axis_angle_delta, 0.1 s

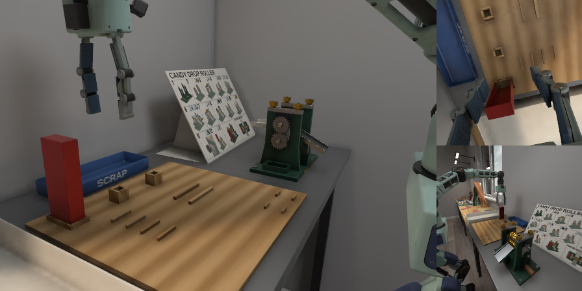R 595 159 221, 0 -7 -100, -100 0 0, 73. Base. Camera 150 548 312, 47 -84 -28, -87 -49 3

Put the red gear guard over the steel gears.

position: 2.6 4.7 -0.1; rotation: 1.00 0.02 0.00 2.5
base: 0.0 0.0 0.0
